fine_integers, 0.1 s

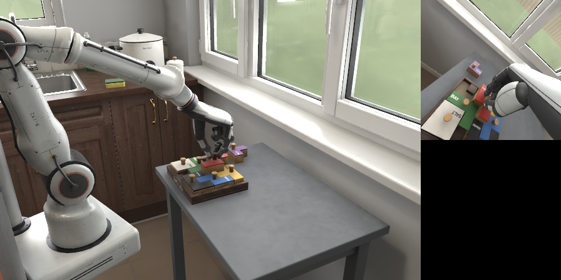R 497 -92 99, 3 -4 -100, 95 -30 4, 5, tips 22 52 176, 34 80 178, 9 77 178, -14 61 79, -31 59 72. Camera -263 -865 616, 64 66 -40, 71 -70 -3
49721,-9173,9893,24887,18318,85,541,2178,5193,17637,3385,8038,17818,852,7690,17783,-1420,6118,7945,-3100,5936,7198

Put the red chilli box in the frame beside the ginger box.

49609,-9190,9359,24888,18308,101,0,2238,6565,17217,3178,7139,17508,837,7128,17540,-1492,6113,7859,-3017,5898,7240
